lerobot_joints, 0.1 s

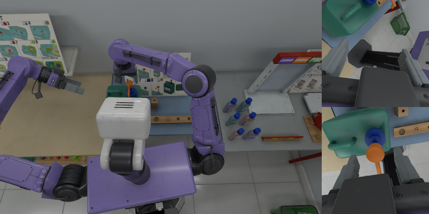R joints 138 2 51 77 -6 -92 87, 504 13 358, 0 0 -100, -15 -99 0, 65. L joints 146 60 40 94 12 -98 -4, 470 230 410, -14 -73 -67, -75 -36 55, 94. Torso joints 799. Base. Camera -22 -57 1096, 43 -8 -90, -18 -98 0
{"right_j1.pos": 137.6, "right_j2.pos": 2.1, "right_j3.pos": 51.5, "right_j4.pos": 76.7, "right_j5.pos": -6.5, "right_j6.pos": -92.1, "right_j7.pos": 86.5, "right_grip.pos": 69, "left_j1.pos": 146.1, "left_j2.pos": 59.7, "left_j3.pos": 40.1, "left_j4.pos": 94.2, "left_j5.pos": 11.9, "left_j6.pos": -97.6, "left_j7.pos": -4.0, "left_grip.pos": 100, "t1.pos": 798.9, "forward.pos": 0.0, "left.pos": 0.0, "turn_left.pos": 0.0}

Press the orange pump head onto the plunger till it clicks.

{"right_j1.pos": 143.4, "right_j2.pos": 5.1, "right_j3.pos": 52.6, "right_j4.pos": 78.1, "right_j5.pos": -1.3, "right_j6.pos": -98.6, "right_j7.pos": 88.5, "right_grip.pos": 69, "left_j1.pos": 146.3, "left_j2.pos": 59.7, "left_j3.pos": 40.1, "left_j4.pos": 94.3, "left_j5.pos": 11.8, "left_j6.pos": -97.6, "left_j7.pos": -3.9, "left_grip.pos": 100, "t1.pos": 798.6, "forward.pos": 0.1, "left.pos": 0.0, "turn_left.pos": 0.0}
